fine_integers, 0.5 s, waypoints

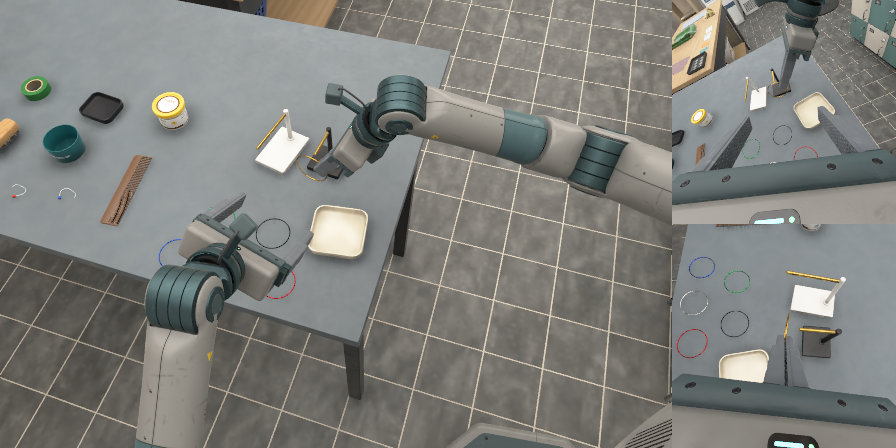R 752 5 96, 45 30 -84, 48 -88 -5, 1. L 647 163 198, 49 -63 -60, -86 -44 -23, 111. Camera 212 300 916, 44 -26 -86, -56 -82 -5
75220,496,9565,-27656,-6826,-7879,107,64692,16309,19751,21344,-14760,12280,11086

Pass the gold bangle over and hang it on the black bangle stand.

75721,-46,9469,-27766,-6903,-7957,0,64678,16286,19731,21354,-14748,12294,11086
